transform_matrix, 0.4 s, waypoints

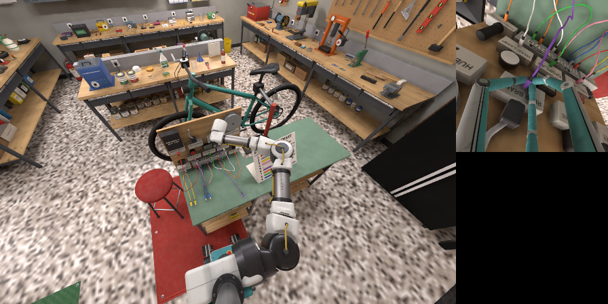R 750 -150 288, 42 6 -91, -14 99 0, 4, tips 0 -18 198, 5 1 200, -1 2 199. Base. Camera 9 -31 1165, 57 -17 -80, -30 -95 -1
matrix: -0.896 -0.142 0.421 0.750 -0.129 0.990 0.058 -0.150 -0.425 -0.003 -0.905 0.288; gripper: 0.004; thumb: 0.000 -0.018 0.198; index: 0.005 0.001 0.200; middle: -0.001 0.002 0.199
base: 0.000 0.000 0.000

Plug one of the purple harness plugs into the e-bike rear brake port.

matrix: -0.890 -0.148 0.431 0.751 -0.133 0.989 0.063 -0.148 -0.435 -0.001 -0.900 0.289; gripper: 0.045; thumb: 0.000 0.009 0.188; index: -0.034 -0.020 0.177; middle: 0.033 -0.019 0.177
